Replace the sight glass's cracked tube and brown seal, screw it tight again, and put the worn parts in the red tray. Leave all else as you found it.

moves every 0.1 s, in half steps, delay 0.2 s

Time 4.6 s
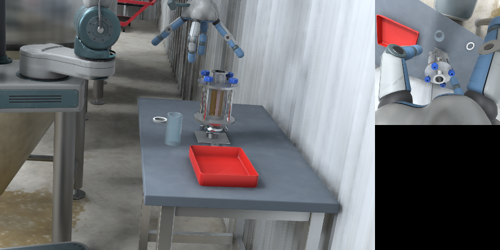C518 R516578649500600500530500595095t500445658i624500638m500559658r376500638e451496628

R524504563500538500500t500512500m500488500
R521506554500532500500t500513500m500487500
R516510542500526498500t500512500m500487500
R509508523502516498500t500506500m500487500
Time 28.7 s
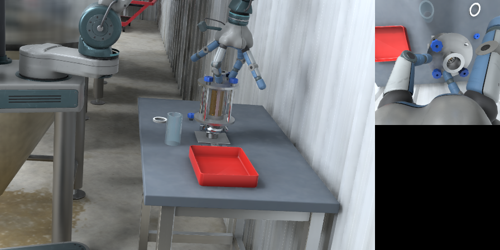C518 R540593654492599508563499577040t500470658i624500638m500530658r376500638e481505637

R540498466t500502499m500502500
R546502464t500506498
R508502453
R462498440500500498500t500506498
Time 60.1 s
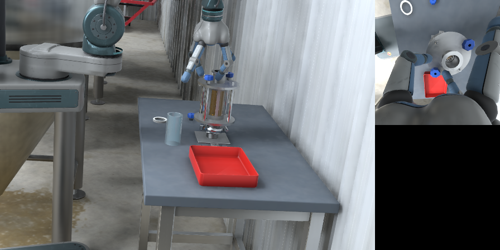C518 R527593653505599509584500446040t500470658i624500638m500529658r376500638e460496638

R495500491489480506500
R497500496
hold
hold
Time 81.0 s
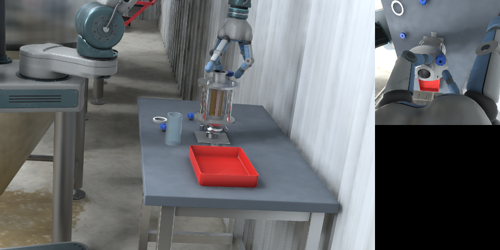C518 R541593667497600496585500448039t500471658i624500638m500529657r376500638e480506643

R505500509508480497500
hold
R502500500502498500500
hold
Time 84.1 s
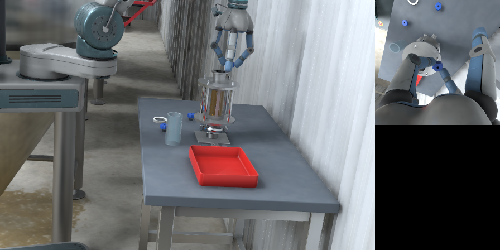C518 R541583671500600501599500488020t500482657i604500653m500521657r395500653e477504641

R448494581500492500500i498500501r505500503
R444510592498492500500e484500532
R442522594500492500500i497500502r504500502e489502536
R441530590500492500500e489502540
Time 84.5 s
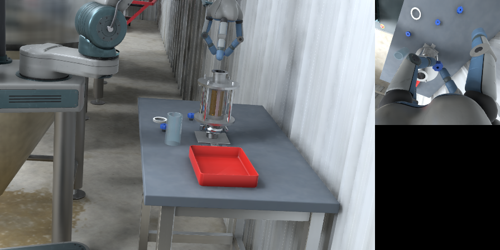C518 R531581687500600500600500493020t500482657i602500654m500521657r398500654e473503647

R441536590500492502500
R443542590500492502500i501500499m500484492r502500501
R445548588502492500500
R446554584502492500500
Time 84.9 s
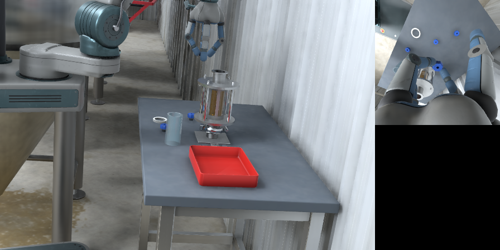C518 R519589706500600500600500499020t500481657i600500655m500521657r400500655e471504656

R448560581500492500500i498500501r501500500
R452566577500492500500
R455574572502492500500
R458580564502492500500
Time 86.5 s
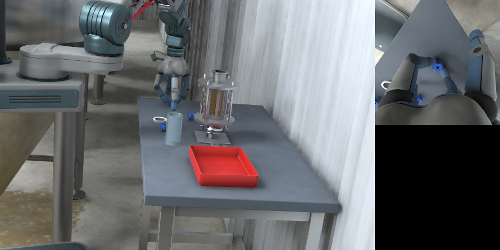C518 R499639738500600500599500514020t500481657i599500656m500521657r402500656e475525691

Rt500497502m500496499r501500501
Rt500476507i497500501m500521506r502500501
Rt500452506i496500501m500551506r503500501
Rt500441500i496500502m500567500r503500501
Rt500459496m500544497
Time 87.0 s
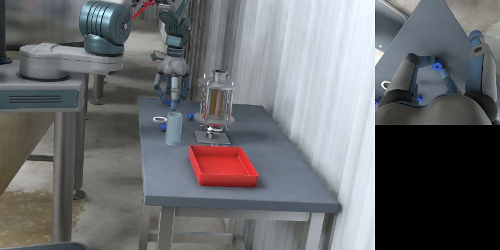C518 R499639738500600500599500514045t500466662i597500656m500530661r403500656e475524691

Rt500473494m500530494
Rt500486496m500515496
Rm500509497
R500498500t500503499i494500500m500497499r507500501
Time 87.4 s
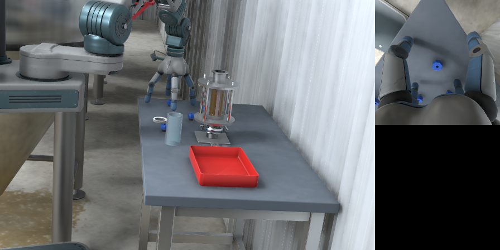C518 R499639738500600500599500514157t500411659i594500658m500588660r406500657e475524691

R500484500t500511499i488500499m500489499r513500500
R500466498t500510499i489500499r512500500
R501446494t500510499i490500499m500490499r511500499
R506430485t500512500i488500500m500489500r511500500
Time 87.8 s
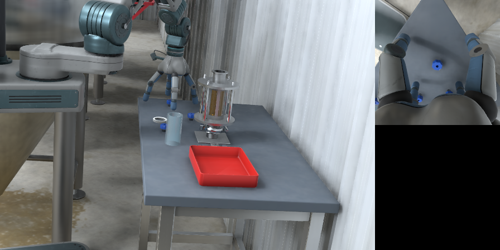C518 R499637738500600500599500514150t500416658i585500658m500585658r415500658e474523689

R516418468t500512500i488500500m500488500r512500500
R522412451500502500500t500512500i488500500m500488500r512500500
R530414436t500512500i488500500m500489500r512500500
R531422427t500512500i488500500m500489500r512500500
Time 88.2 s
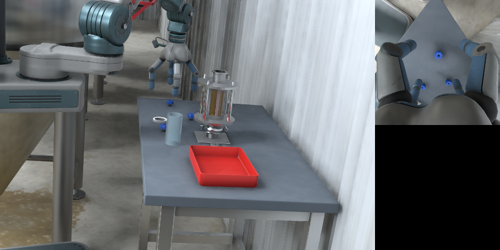C518 R501622733500600501599500514123t500430657i571500657m500572658r429500658e472513679

R534430423498502500500t500512500i488500500m500488500r512500500
R538432418t500512500i488500500m500488500r512500500
R539438414t500506500i488500500m500488500r512500500
R539442412t500505500i495500500m500495500r505500500
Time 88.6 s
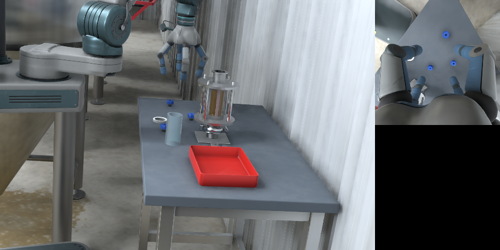C518 R508606718500600501599500512094t500445657i557500657m500558658r443500658e470506664

R539446412t500503500i495500500m500495500r505500500
R541448410498502500500i496500499m500496499r504500499
R542452408t500506499i490500498m500490498r510500498
R542456408t500502500i497500500m500497500r503500500e496496442
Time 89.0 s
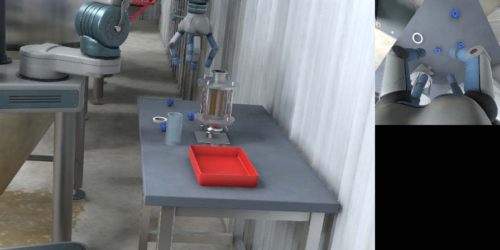C518 R516593700500600501599500512079t500452658i549500658m500550658r451500658e468501650

R542460406500502500500t500499501i501500501m500501501r498500501
R544466403t500498501m500503501r496500501
R544474405t500499500
R541486412
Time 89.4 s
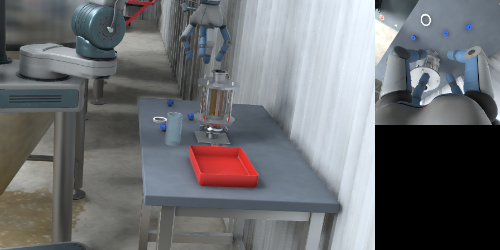C518 R525584680500600501599500511073t500454658i545500657m500546658r455500657e467500638

R532500425498502500500i501500500
R525518442
R514536468
R506548487
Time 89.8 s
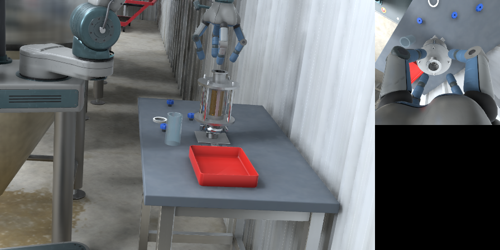C518 R532582663500600501599500510074t500453658i546500658m500547658r453500658e469501633

R502548498
R500538500
R500520500
R500506500
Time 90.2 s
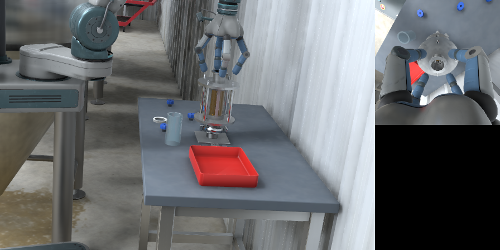C518 R534592660500600500600500510074t500453658i547500658m500547658r453500658e472502633

hold
hold
Rt500505500i495500500m500495500r505500500
hold
Rt500505500i495500500m500495500r505500500
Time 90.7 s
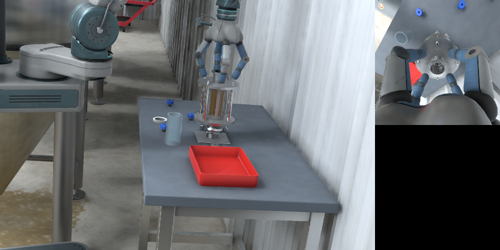C518 R534593660500600500600500510074t500453658i547500658m500547658r453500658e472503633

Rt500505500i495500500m500495500r505500500
Rt500505500i495500500m500495500r505500500
Rt500505500i495500500m500495500r505500500
Rt500505500i495500500m500495500r505500500
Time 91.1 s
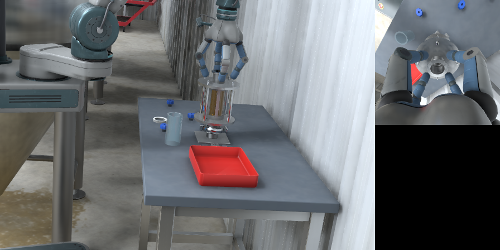C518 R534593660500600500600500510060t500461658i540500658m500540658r460500657e472503633

Rt500505500i495500500m500495500r505500500
Rt500505500i495500500m500495500r505500500
Rt500505500i495500500m500495500r505500500
Rt500505500i495500500m500495500r505500500
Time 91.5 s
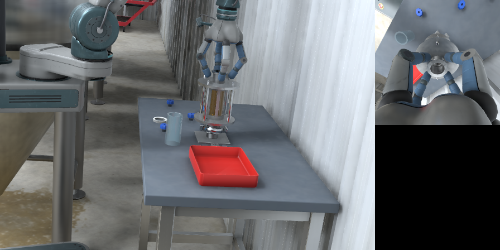C518 R534593660500600500600500510048t500467658i534500658m500534658r466500657e472503633

Rt500501500i495500500m500495500r505500500
R500500500i499500500m500495500r505500500
Rt500506498i492500497m500492497r508500497
Rt500517493i478500490m500479490r521500490
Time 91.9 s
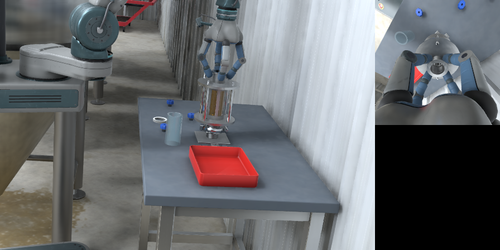C518 R534593660500600500600500510040t500470658i530500658m500529658r471500658e472503633

Rt500524488i466500481m500468481r532500481
Rt500524488i465500480m500466480r533500480
Ri467500480
R500488500t500521489m500468481r531500482
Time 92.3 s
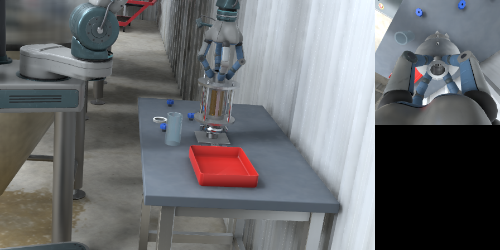C518 R534594660500600500600500510032t500474656i526500656m500526656r475500656e472503633

R500478500
R500464500
R498450500
R501442504
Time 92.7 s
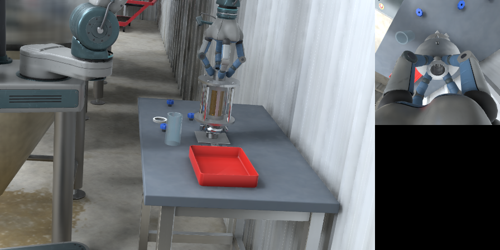C518 R534591660500600500600500510032t500475656i526500656m500526656r475500656e471502633

R502446512
R508454531
R513462555
R516472579
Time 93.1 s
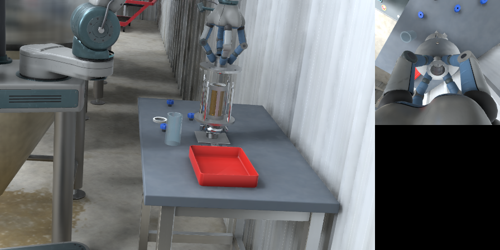C518 R535580662500600500600500510032t500475656i526500656m500526656r475500656e470501634

R520484594
R523494600
R523500600
R518512588
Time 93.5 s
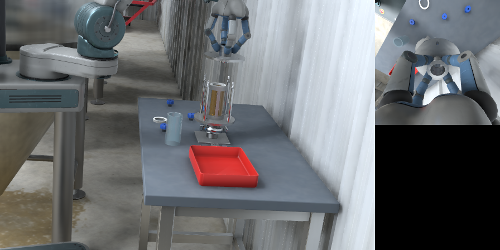C518 R539577681500600500600500510032t500475656i526500656m500526656r475500656e476504646

R513530571e530528544
R511552553
R511574541
R509590535
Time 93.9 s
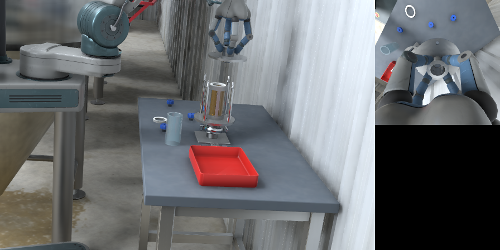C518 R542584696499600500600501510032t500475656i526500656m500526656r475500656e483510656

R506600527
R502602518
R502602512
R501600508
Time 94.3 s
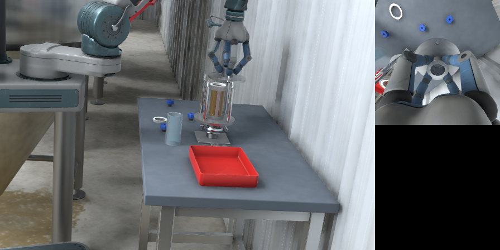C518 R544604702499600500600501510032t500475656i526500656m500526656r475500656e488516663

R501596504
R500584500
R500568498
R500548498
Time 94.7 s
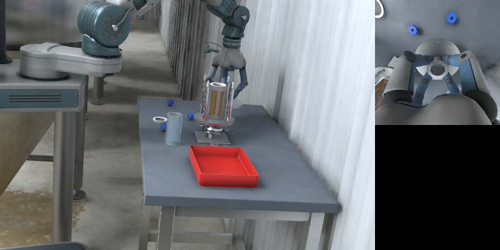C518 R544625704499600500600501510032t500475656i526500656m500526656r475500656e494524667

R498532498
R498514500
R498502500
R500496500
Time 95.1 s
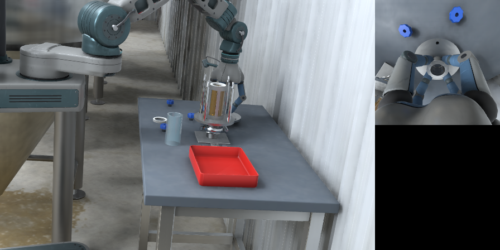C518 R544634704500600500600500510032t500475656i526500656m500526656r475500656e496528669

hold
Rt500521490i467499480m501467480r531499482
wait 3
R500492498
hold
hold
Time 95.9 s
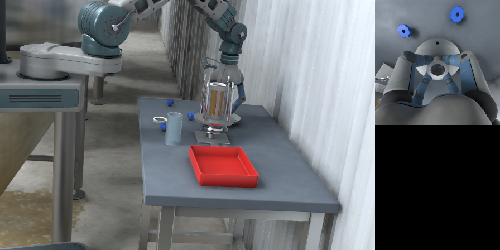C518 R544634704500600500600500510032t500475656i526500656m500526656r475500656e496528669

R498496500
hold
R498500500t500516493i474499486m501475486r524499487
R500498500t500505498i491500496m500491496r509500496
Rt500499500i501500500m500501500r499500500
Rt500497500i503500500m500503500r497500500
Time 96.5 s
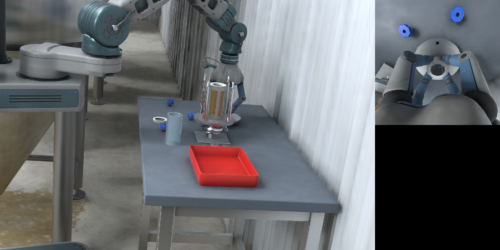C518 R544634704500600500600500510033t500474656i526500656m500526656r475500656e496528669

Rt500496500i504500500m500504500r496500500
Rt500482500i517500500m500518500r482500500
Rt500477500i522500500m500523500r477500500
Rt500484500i516500500m500516500r483500500
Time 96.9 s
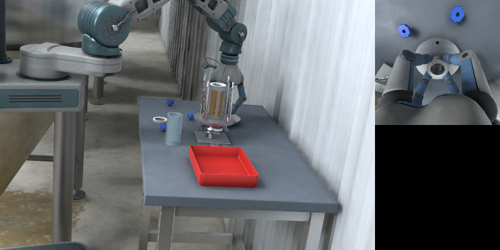C518 R544634704500600500600500510043t500468657i532500657m500531657r469500657e496528669

Rt500495500i506500500m500506500r493500500
Rt500501500r500500501
Rt500502501
hold
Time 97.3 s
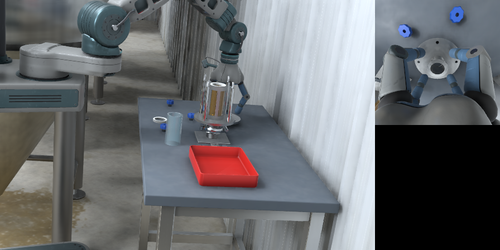C518 R544634704500600500600500510079t500451657i549500657m500549657r451500658e496528669

R500498500
R500484500e495500491
R500466500e491488489
R500442498e486474488
R498426498
R497408494
